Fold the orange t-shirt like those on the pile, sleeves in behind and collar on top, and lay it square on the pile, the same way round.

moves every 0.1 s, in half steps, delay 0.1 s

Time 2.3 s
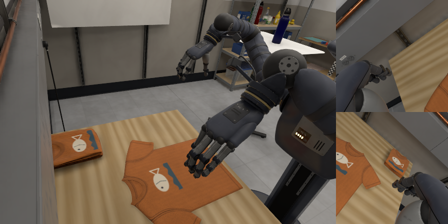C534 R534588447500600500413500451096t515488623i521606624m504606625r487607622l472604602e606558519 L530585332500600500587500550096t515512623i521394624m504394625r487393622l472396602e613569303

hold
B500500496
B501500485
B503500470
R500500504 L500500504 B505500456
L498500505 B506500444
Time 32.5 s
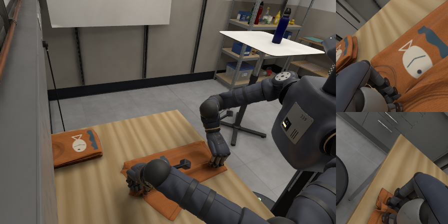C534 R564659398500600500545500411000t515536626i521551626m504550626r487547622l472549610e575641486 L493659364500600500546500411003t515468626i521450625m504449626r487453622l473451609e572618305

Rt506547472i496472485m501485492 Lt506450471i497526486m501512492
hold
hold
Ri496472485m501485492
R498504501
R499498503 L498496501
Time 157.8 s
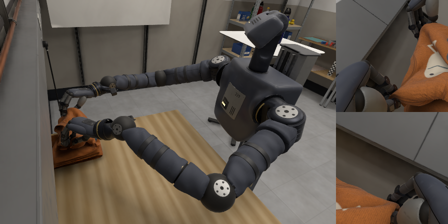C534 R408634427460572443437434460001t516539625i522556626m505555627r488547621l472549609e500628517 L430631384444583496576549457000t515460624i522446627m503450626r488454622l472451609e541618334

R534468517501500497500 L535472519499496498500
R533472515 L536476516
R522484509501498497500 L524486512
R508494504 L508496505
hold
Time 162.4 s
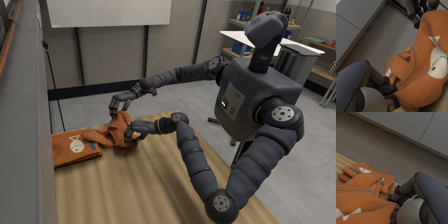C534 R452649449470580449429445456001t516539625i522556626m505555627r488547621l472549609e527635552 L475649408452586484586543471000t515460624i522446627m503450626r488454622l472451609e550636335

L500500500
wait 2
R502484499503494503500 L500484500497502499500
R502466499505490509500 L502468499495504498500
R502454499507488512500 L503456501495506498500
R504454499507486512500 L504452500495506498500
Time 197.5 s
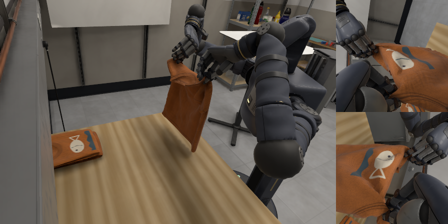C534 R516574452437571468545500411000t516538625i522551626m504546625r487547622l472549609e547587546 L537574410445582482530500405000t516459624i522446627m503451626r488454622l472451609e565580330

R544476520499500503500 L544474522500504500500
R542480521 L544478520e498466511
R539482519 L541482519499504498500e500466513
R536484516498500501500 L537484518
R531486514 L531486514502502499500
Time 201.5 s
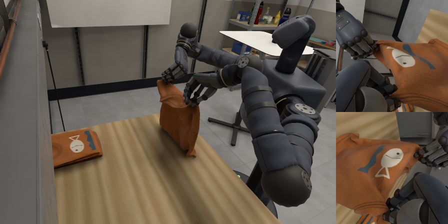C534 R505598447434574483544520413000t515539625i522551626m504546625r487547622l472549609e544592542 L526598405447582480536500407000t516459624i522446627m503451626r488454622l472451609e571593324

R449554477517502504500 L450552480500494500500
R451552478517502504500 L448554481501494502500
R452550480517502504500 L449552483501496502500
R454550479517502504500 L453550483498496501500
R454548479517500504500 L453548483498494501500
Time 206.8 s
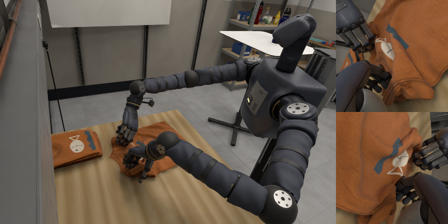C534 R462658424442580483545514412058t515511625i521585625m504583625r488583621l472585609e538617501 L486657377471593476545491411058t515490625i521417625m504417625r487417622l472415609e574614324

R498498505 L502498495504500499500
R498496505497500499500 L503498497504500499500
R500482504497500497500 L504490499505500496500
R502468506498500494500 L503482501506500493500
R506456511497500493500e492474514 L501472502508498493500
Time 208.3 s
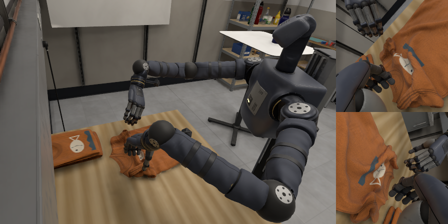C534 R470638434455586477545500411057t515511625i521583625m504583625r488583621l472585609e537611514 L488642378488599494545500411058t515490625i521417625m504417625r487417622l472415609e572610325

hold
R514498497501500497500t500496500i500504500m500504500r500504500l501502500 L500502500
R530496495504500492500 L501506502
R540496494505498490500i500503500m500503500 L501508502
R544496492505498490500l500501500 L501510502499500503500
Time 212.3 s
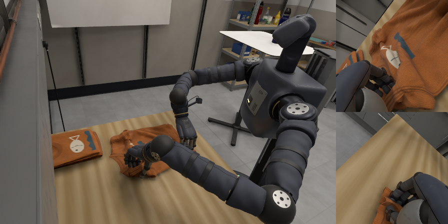C534 R535660420500600500545500411000t518547618i521562624m504561623r488562622l472563610e540623515 L487656380482598491545500411035t515480625i521430626m504430626r487429622l472425609e574615324

Rt503523486i499477491m501489496r500496500l501496500 Lt500495500i500507500m500506500r500505500l500504500
Rt502524486i497476491m500488496r500496500l501497500 Lt500495500i500507500m500506500r500505500l500505500
R501502502t501525485m500488495l500497500 Lt500495500i500507500m500506500r500505500l500505500
Rt501526484m500487495r500497500l500497500 Lt500495500i500507500m500506500r500505500l500505500
Rt501528484i494476489m501487495r500497500 Lt500494500i500507500m500506500r500505500l500506500
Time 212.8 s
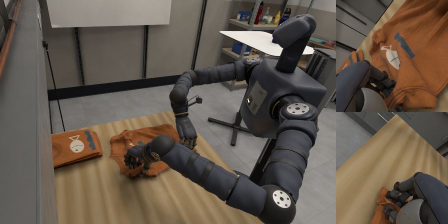C534 R535660420500600500545500411000t520546619i525560625m504559624r487556622l472558610e540623515 L487656380482598491545500411018t515473625i521440626m504439626r487437622l472432609e574615324

Rl500498500 Lt500495500i500507500m500506500r500505500l500506500
Rt502529483i495474489r500497499l500498500 Lt500494499i500507499m500506499r500506500l500506500
Ri497473488m500487494 Lt500494499i500508498m500506499r500506500l500506500
Rt503529482i497472488m500486494l500498500 Lm500505500r500506500l500506500
Ri498472487r500498500 Lt500495500m500505500r500506500l500506500
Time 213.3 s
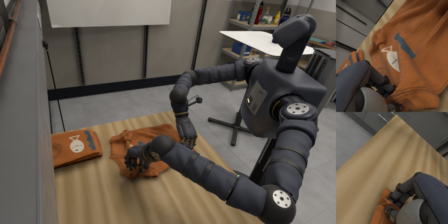C534 R535659420500600500545500411000t517546620i521561626m503558625r487553622l472554610e540623515 L487656380482598491545500411002t515466624i522449626m504449626r487446622l472442610e574615324

Rt504530481r500498500 Lm500505500r500506500l500506500
Rt503531481i497471487m502486493r500498500l500499500 Lt500491497i499505498m500503498l501507500
Lt502473489i498515494m500508495
Lt505459478i497524488m501512492
Rr500498500l500499500 Lt506455474i494526486m501514492r500501500
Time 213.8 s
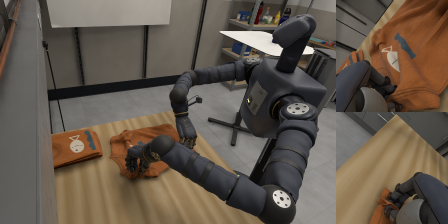C534 R535659420500600500545500411000t518546620i522561627m505558626r487552622l472553610e540623515 L487656380482598491545500411000t515463624i525450626m503451625r487452622l473450610e574615324

Li493524487
Li495526485m502515492
Lt508457474i495527485
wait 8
R500504500
hold
hold
hold
hold
R500502500
hold
hold
hold
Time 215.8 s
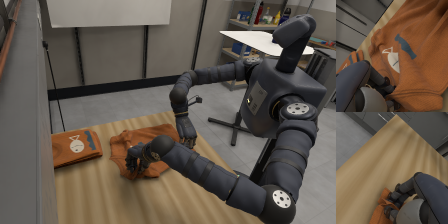C534 R535659420500600500545500411000t518546621i522561627m505558626r487551622l472552610e540623515 L487656380482598491545500411000t513461624i522449626m504450626r487453622l473451610e574615324

R504490505 L498484505
R506478511 L495470508499500503500
R506466515 L494458513
R508460516 L495454515499500503500
R508454516 L493448515497500503500
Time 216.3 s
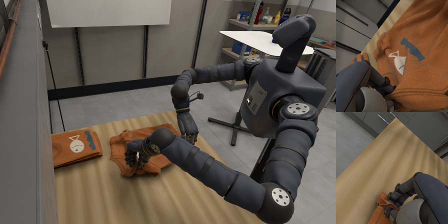C534 R536654422500600500545500411000t519546621i522561627m505558626r487550622l472552610e540621517 L486650382480598490545500411000t513461624i522449626m504450626r487453622l473451610e572613325

R509450518 L494446517
R508448521 L492440520499500503500
R508444522 L491438521500500504500
R507442523 L489436523498500505500
R507440523 L488434526
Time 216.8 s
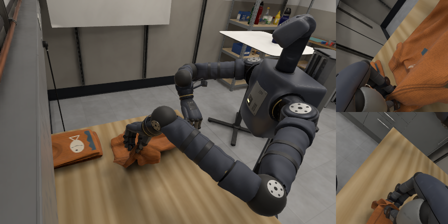C534 R538640427500600500545500411000t519546621i522561627m505558626r487550622l472552610e539615521 L484634387477597489545500411000t513461624i522449626m504450626r487453622l473451610e567609328

R503440526e497466516 L485432529497500503500
R502438529e498462518 L483432530
R501436532e499462522 L485432533498500505500
R499436532 L484432536
R497436533 L482432539500500504500
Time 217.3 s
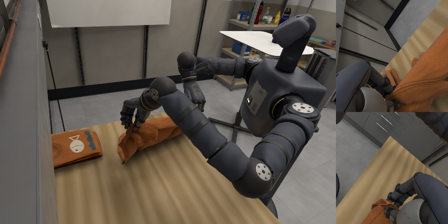C534 R538624435500600500545500411000t518546621i522561627m505558626r487550622l472552610e538606526 L480617395474596487545500411000t513461624i522449626m504450626r487453622l473451610e559602334

R495436532e501484508 L481432539500500504500e466460536
R493436533e502464512 L481434539497498503500e470456539
R493438533 L479434540497498503500
R491436533 L481436541498500505500
R491438533 L481436539
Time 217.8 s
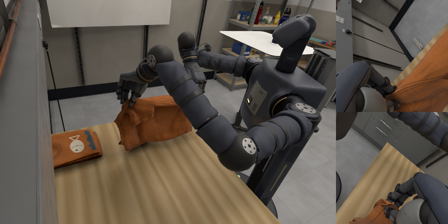C534 R537607443500600500545500411000t518546621i522561627m505558626r487550622l472552610e539597530 L475599405471595485546500411000t513461624i522449626m504450626r487453622l473451610e550592344

R490440531 L480438537
R490442529 L481440535499500503500
R491444527 L483442534
R492446524 L484444532
R491448522 L485446529
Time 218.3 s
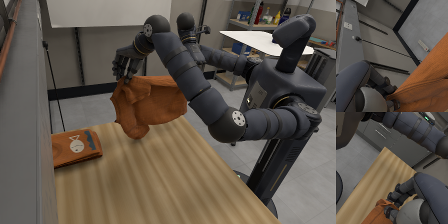C534 R534591451500600500545500411000t518546621i522561627m505558626r487550622l472552610e540589532 L470583415469594484545500411000t513461624i522449626m504450626r487453622l473451610e544581357

R491452521 L485448527
R492454520e504470500 L486452526
R494458517e504472500 L489458523
R494464517e504476499 L491462521
R496470512e504480499 L491468516
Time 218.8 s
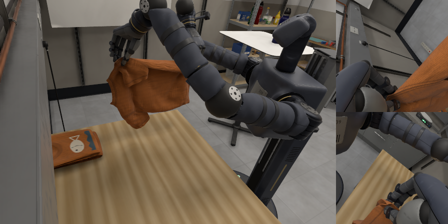C534 R532579457500600500545500411000t518546621i522561627m505558626r487550622l472552610e541582532 L466570422469594484545500411000t513461624i522449626m504450626r487453622l473451610e541571370

R498482507 L493480511
hold
R500500500 L499500498
hold
hold
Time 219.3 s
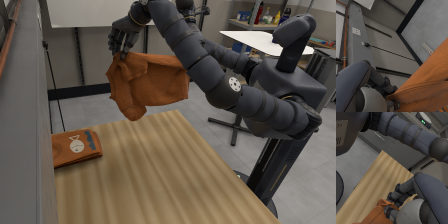C534 R531576458500600500545500411000t518546621i522561627m505558626r487550622l472552610e541579532 L465567424469594484545500411000t513461624i522449626m504450626r487453622l473451610e542567375

hold
hold
hold
hold
hold
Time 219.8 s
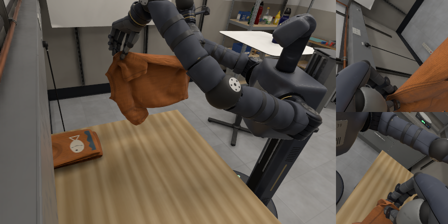C534 R531576458500600500545500411000t518546621i522561627m505558626r487550622l472552610e541579532 L465567424469594484545500411000t513461624i522449626m504450626r487453622l473451610e542567375

hold
hold
hold
hold
hold
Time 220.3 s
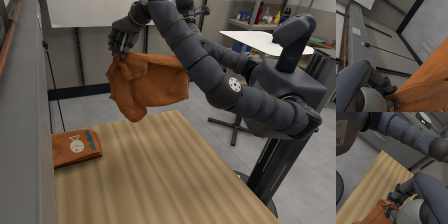C534 R531576458500600500545500411000t518546621i522561627m505558626r487550622l472552610e541579532 L465567424469594484545500411000t513461624i522449626m504450626r487453622l473451610e542567375

hold
hold
hold
R505510492 L505510490
R510522481 L511522479
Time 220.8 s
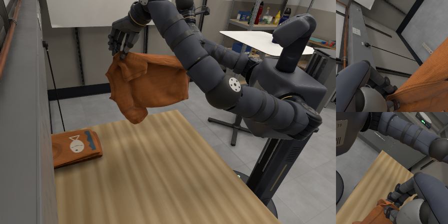C534 R531576458500600500545500411000t518546621i522561627m505558626r487550622l472552610e541579532 L465567424469594484545500411000t513461624i522449626m504450626r487453622l473451610e542567375

R514528474 L514532469
R515530471 L515536467
R517534470 L517538466e509530450
R519536470 L519540465e511530449
R520538467 L520542463e515534448
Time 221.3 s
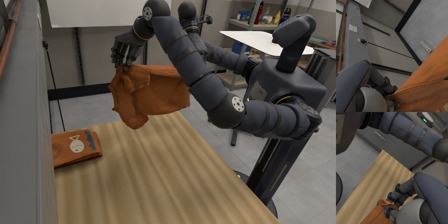C534 R535584451500600500545500411000t518546621i522561627m505558626r487550622l472552610e540583530 L469576416469594484546500411000t513461624i522449626m504450626r487453622l473451610e543575364

R522540462 L523544457501500497500e516536447
R523542457 L523546453e522536445
R523542457 L524548450501500497500
R523544457 L526550450501500497500
R524544457 L526550450503500497500
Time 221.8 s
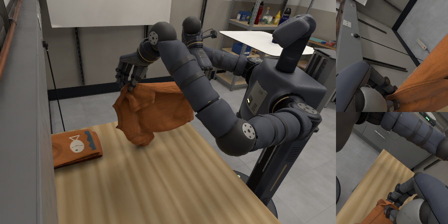C534 R540595440500600500545500411000t518546621i522561627m505558626r487550622l472552610e538588526 L475588404470594485545500411000t513461624i522449626m504450626r487453622l473451610e548584349

R526546454e493518477 L527552447
R527548452e494512472 L528554445501500497500
R527550452 L528556445500500496500
R527550452 L529558446
R525550452 L527558447503500497500
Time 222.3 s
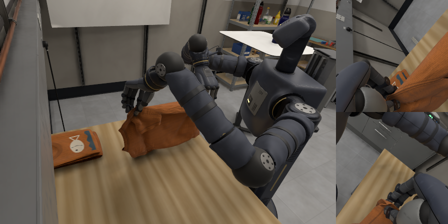C534 R547608427500600500545500411000t518546621i522561627m505558626r487550622l472552610e536593519 L482602390472595486545500411000t513461624i522449626m504450626r487453622l473451610e557594335

R525552452 L527558447503500497500
R525554452 L527560445500500496500
R526556454 L527560447500500496500
R526556454 L527558447503500497500
R526554454 L527558447503500497500e558510466
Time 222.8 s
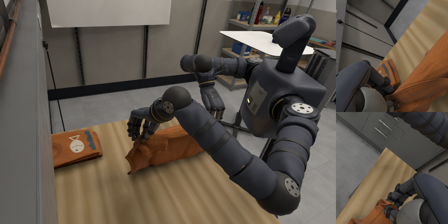C534 R553622415500600500545500411000t518546621i522561627m505558626r487551622l472552610e535599510 L489618376475596487545500411000t513461624i522449626m504450626r487453622l473451610e570602324

R524554455 L525558448
R524552457e503520467 L526556450500500496500
R523552457e504516464 L526552450502500495500
R523550457e503502467 L524550450
R523550457e502484465 L525550452501500497500
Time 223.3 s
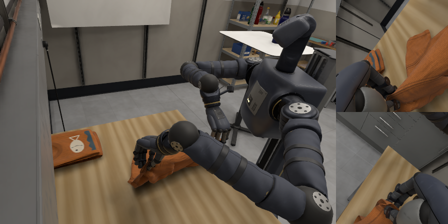C534 R560636403500600500545500411000t519546621i522561627m505557626r487551622l472552610e535605500 L496633363478597489546500411000t513461624i522449626m504450626r487453622l473451610e585604317

R521546460e500472472 L525548452502500495500
R520544463e504486464 L524546455
R518542463e506508466 L521546458501500497500
R517540466e508518465 L519542461
R516540468 L518542463501500497500
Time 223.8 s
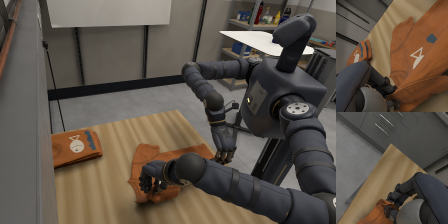C534 R565648392500600500545500411000t519546621i522561627m505557626r487551622l472552610e536603491 L503645351480598490545500411000t513461624i522449626m504450626r487453622l473451610e595604313

R515536471e510530471 L515538467
R514532474 L514536469
R512530476 L514532474
R511526479 L512526476
R506516487500500500500 L508516486
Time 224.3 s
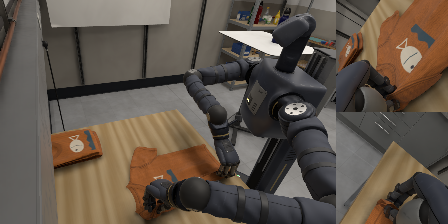C534 R569657385500600500545500411000t519546621i522561627m505557626r487551622l472552610e539609483 L507655342481598491545500411000t513461624i522449626m504450626r487453622l473451610e601603312

hold
hold
hold
hold
R502500499r501499499 L501500497t508459476i495527486
R501500497t500517491i498482493m499495497r500507501l499507501 L501498497t505472486i497514493m501505496r499491501l498493501
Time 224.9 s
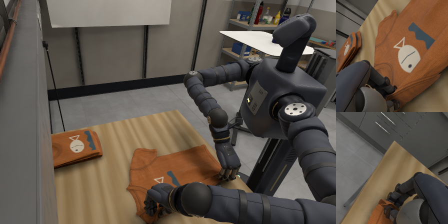C534 R569658383500600500546500411000t519546621i522561627m505557626r487551622l472552610e540610481 L507656341481598491545500411000t513461624i522449626m504450626r487453622l473451610e602603311

R503500497t497489502i499504498m499512500r500518501l498518502 L502498495t502503499i499490500m500484500r499480502l497478502
R503498497t497468504i499519499m499517500r500528500l500527500 Lt501525501i500472500m500473501r499468501l499470500
R502498495t497463504i499522499m500522500r501521499 L502500495t502531501i502471498m500471499r501473499
R500498496t499473502m500515500r501510499 Li501478499r502485498
R500498496t499490500i500506500r500506499l501507499 L503498497t500509499i500492499m500493498r501494498l502493499
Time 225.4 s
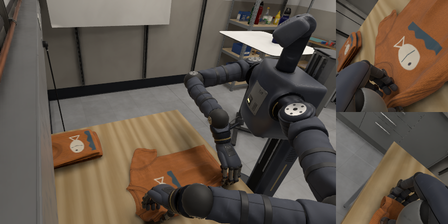C534 R570658382500600500545500411040t515521625i521576626m504575626r487577623l471577611e540610480 L508656340481598491546500411039t515480625i521425626m504425627r486423623l471423611e603603311

R503498497t500499500i500501500 L503498497t500501500i500499500m500499500l501495499
R503498497l501503499 L502498495r500499500
R503498497 L502500495
R500498496
R502498495 L501498497
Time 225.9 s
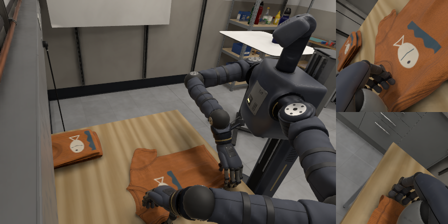C534 R570657381500600500545500411056t515511625i521582625m504582625r487583622l473584609e540610479 L508656339481598491545500411055t515489624i521418625m504418625r487417622l472416609e603602311

R501488497 L501486497499500498500
R502478499 L500472500501500497500
R500470500 L499462503501500497500
R501468502 L497458503501500497500
R500464504 L494456507501500497500
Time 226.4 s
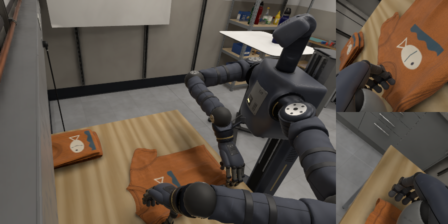C534 R571653381500600500545500411056t515511625i521582625m504582625r487583622l473584609e540608478 L509651338483598491545500411055t515488624i521418625m504418625r487417622l472415609e603602311

R496464508 L490456512502500495500
R491466516 L485460523502500495500
R488470524e489468523 L478466534502500495500
R484474532e487454533 L474472544504500494500
R481478539e486466544 L470478552504500492500
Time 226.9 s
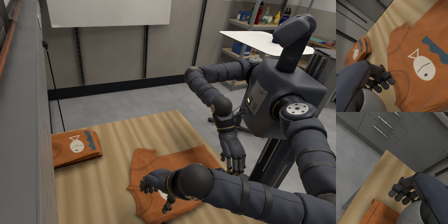C534 R569645384500600500545500411056t515511625i521582625m504582625r487583622l473584609e539602481 L505641343486599493545500411055t515488624i521418625m504418625r487417622l472415609e597603312

R478486544 L467488555504500492500
R477492547 L466494558502500495500
R477500547 L468504557502500495500
R478504544 L469510554502500495500
R479508542 L472516551502500495500
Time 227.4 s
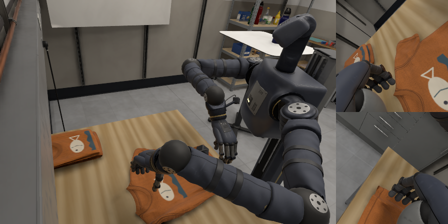C534 R564641395500600500545500411056t515511625i521582625m504582625r487583622l473584609e536599493 L497638358493600496545500411055t515488624i521418625m504418625r487417622l472415609e583607318

R482512539 L474520546502500495500
R484516536 L477524541502500495500
R484520532 L478526538503500497500
R485518529 L481526535503500497500
R488518526e500506530 L481524530503500497500
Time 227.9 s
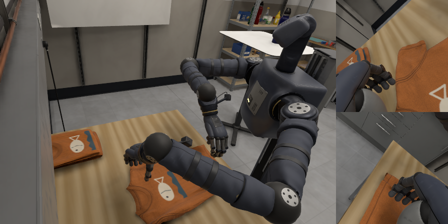C534 R559645405500600500545500411056t515511625i521582625m504582625r487583622l473584609e535602504 L491643370497600498545500411055t515488624i521418625m504418625r487417622l472415609e573610324

R491516522 L485520527501500497500
R492514518 L489516521501500497500
R495508510 L494510513
hold
L500500500
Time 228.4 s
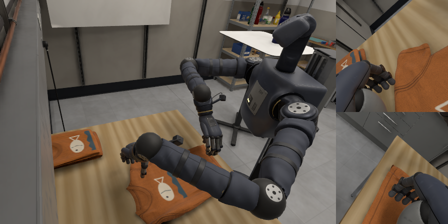C534 R556649411500600500545500411056t515511625i521582625m504582625r487583622l473584609e535604510 L487648376500600500545500411055t515488624i521418625m504418625r487417622l472415609e568613328

hold
R500500500 L500500500
R500506500 L500506500
R500514500 L500514500
R500520500 L500520500
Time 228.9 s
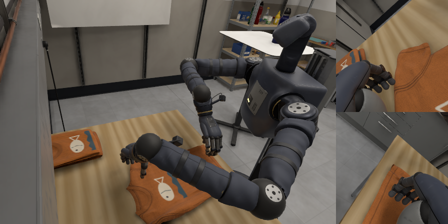C534 R556650411500600500545500411056t515511625i521582625m504582625r487583622l473584609e535604510 L487649376500600500545500411055t515488624i521418625m504418625r487417622l472415609e568613328

R498522501 L500522500
R498524501 L500524500
R498526501 L500524500
R498526501 L501526502
R499524503 L501524502
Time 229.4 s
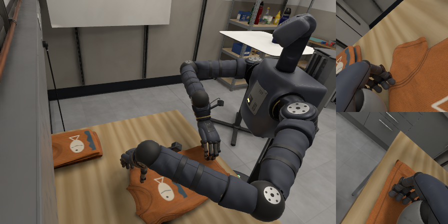C534 R556656411500600500545500411056t515511625i521582625m504582625r487583622l473584609e536608510 L487656376500600500545500411055t515488624i521418625m504418625r487417622l472415609e569615328

R501520502 L500520500
R500516500 L500516500e501498497
R500510500
hold
hold
